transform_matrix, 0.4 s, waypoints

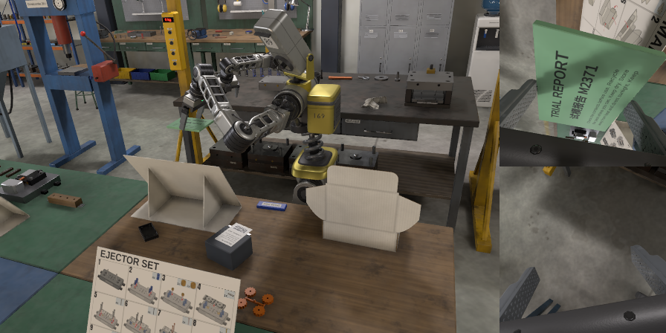R 508 -246 270, 31 -36 -88, -75 -66 0, 110. L 365 360 380, 40 -3 -91, 9 100 0, 104. Base. Camera -425 1648 939, 36 -81 -46, -93 -36 -8
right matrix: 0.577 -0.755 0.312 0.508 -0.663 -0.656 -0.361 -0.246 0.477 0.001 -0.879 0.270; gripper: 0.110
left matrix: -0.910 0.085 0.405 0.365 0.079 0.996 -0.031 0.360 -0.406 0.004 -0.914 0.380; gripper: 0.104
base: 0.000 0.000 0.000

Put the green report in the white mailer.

right matrix: 0.577 -0.755 0.313 0.508 -0.662 -0.656 -0.361 -0.245 0.478 0.001 -0.878 0.271
left matrix: -0.910 0.085 0.406 0.365 0.079 0.996 -0.031 0.360 -0.407 0.004 -0.913 0.381; gripper: 0.093
base: -0.013 0.000 0.094
